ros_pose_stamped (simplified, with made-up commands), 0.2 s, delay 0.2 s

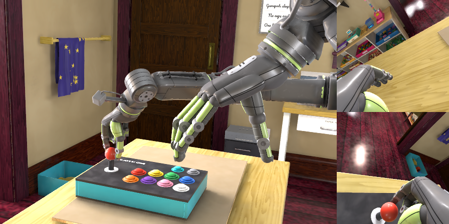R 677 -194 117, 0 1 -100, 66 -75 0, 24, tips 15 20 125, 15 75 125, 6 44 74, -10 41 64, -21 39 59. L 423 267 293, 0 0 -100, -100 0 0, 96, tips 15 12 123, 21 -106 124, 4 -106 125, -13 -107 122, -28 -104 102. Base. Camera 468 773 461, 6 -97 -23, -100 -8 5
right_pose: {position: {x: 0.6765, y: -0.1940, z: 0.1171}, orientation: {x: -0.937, y: -0.350, z: -0.001, w: 0.002}}
right_gripper: {position: 0.0244}
right_thumb: {thumb_x: 0.0152, thumb_y: 0.0199, thumb_z: 0.1246}
right_index: {index_x: 0.0154, index_y: 0.0748, index_z: 0.1255}
right_middle: {middle_x: 0.0065, middle_y: 0.0438, middle_z: 0.0739}
right_ring: {ring_x: -0.0100, ring_y: 0.0411, ring_z: 0.0643}
right_little: {little_x: -0.0215, little_y: 0.0392, little_z: 0.0592}
left_pose: {position: {x: 0.4232, y: 0.2669, z: 0.2929}, orientation: {x: 0.707, y: -0.707, z: 0.000, w: 0.002}}
left_gripper: {position: 0.0960}
left_thumb: {thumb_x: 0.0151, thumb_y: 0.0120, thumb_z: 0.1231}
left_index: {index_x: 0.0211, index_y: -0.1057, index_z: 0.1242}
left_middle: {middle_x: 0.0040, middle_y: -0.1062, middle_z: 0.1253}
left_ring: {ring_x: -0.0125, ring_y: -0.1069, ring_z: 0.1215}
left_little: {little_x: -0.0281, little_y: -0.1044, little_z: 0.1022}
base: {forward: 0.0000, left: 0.0000, turn_left: 0.000}

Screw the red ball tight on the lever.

right_pose: {position: {x: 0.6782, y: -0.2163, z: 0.1166}, orientation: {x: -0.911, y: -0.413, z: -0.001, w: 0.002}}
right_gripper: {position: 0.0235}
right_thumb: {thumb_x: 0.0148, thumb_y: 0.0195, thumb_z: 0.1246}
right_index: {index_x: 0.0152, index_y: 0.0727, index_z: 0.1253}
right_middle: {middle_x: 0.0065, middle_y: 0.0438, middle_z: 0.0741}
right_ring: {ring_x: -0.0100, ring_y: 0.0400, ring_z: 0.0653}
right_little: {little_x: -0.0210, little_y: 0.0392, little_z: 0.0590}
left_pose: {position: {x: 0.4222, y: 0.2674, z: 0.2927}, orientation: {x: 0.707, y: -0.707, z: 0.000, w: 0.002}}
base: {forward: 0.0000, left: -0.0001, turn_left: 0.000}
